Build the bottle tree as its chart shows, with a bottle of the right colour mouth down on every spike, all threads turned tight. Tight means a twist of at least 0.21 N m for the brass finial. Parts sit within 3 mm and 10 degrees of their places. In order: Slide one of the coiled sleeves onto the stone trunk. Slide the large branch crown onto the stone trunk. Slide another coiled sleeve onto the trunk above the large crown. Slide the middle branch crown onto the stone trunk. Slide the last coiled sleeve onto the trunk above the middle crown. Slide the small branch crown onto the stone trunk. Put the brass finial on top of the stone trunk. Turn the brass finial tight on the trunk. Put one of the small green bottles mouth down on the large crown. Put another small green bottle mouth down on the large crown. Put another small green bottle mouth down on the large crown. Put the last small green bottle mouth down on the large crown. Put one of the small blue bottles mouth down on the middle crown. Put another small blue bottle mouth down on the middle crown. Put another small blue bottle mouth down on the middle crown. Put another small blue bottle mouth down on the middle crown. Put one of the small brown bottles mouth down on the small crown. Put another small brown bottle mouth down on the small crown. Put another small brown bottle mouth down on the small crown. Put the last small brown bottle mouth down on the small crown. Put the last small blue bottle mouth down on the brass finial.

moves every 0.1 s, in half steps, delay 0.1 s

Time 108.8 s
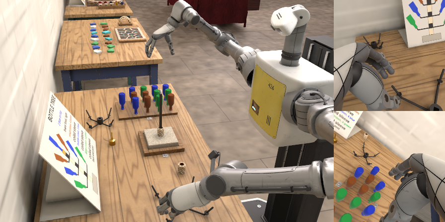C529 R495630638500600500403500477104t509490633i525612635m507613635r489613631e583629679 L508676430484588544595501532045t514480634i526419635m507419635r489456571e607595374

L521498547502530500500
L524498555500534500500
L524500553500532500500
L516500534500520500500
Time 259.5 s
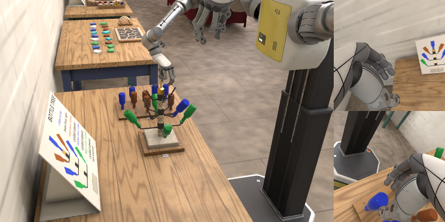C529 R501673647500600500568500427043t514521634i526580636m507580636r489544571e538573706 L528555459489599514579500561039t514477634i526422636m507422636r489457571e630527431

R502522500t501505500i500493500m500494500e497520493
Rt501505500i500493500m500494500e497506496
Rt501505500i500493500m500494500
Rt500500499i499498500m500494500
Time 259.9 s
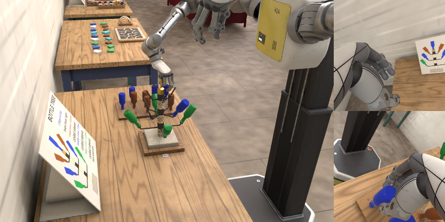C529 R501679647500600500568500427028t515527635i526572636m507572636r489544571e537577705 L528555459489599514579500561039t514477634i526422636m507422636r489457571e630526431

Rt500503499i499496499m500499499
Rt501508498i499495498m500498498
Rt501514497i499493498m500497498r500500497
Rt502516497i499493498m500495499
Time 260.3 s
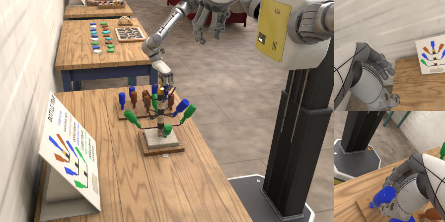C529 R501679647500600500568500427027t515526634i526569636m507570635r489544571e537577705 L528555459489599514579500561039t514477634i526422636m507422636r489457571e630527430

R504492501t501514497i499492498r500500497
R502460500t501513497m500495498r500500497
R501426496498498500500t501513497r500500497
R508412478495490505500t501513497r500500497
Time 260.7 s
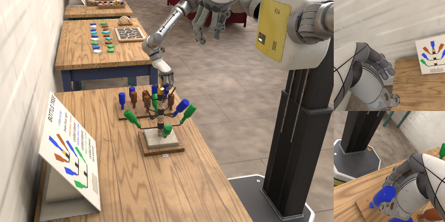C529 R501676647500600500568500427025t515528634i526570636m507569636r489544567e538575706 L528555459490599514579500561039t514477634i526422636m507422636r489457571e630527431

R512414457492482512500t501513497r500501497e503456506
R516424436490474514500t501513497r500501497e493466497
R518434421488472514500t501513497r500501497e484478489
R518442413488472514500t501513497r500501498
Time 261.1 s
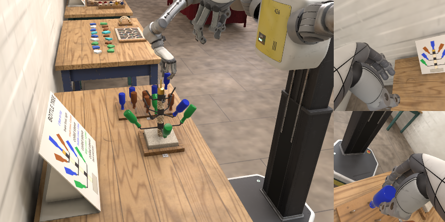C529 R503658638492600494577502436025t515528634i526570636m507569635r489545563e539566708 L528555459489599514579500561039t514477634i526422636m507422636r489457571e630527431

R520448409487470517500t501513497
R522454408487470517500t501513497r500501499
R521456407487472517500t501513497
R521462405489472516500t501513497e458504459
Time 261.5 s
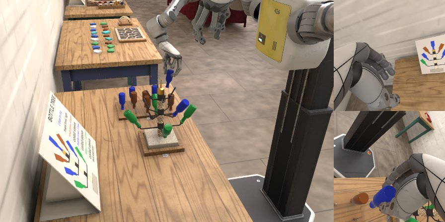C529 R507646618482597483589508455025t515528634i526570636m507569635r489546561e534564704 L528556459490599514579500561039t514477634i526422636m507422636r489457571e630527431

R520464403487470517500t501513497e455502454
R521466405486472515500t501513497
R521468405487472517500t501513497
R521466405487472517500t501513497
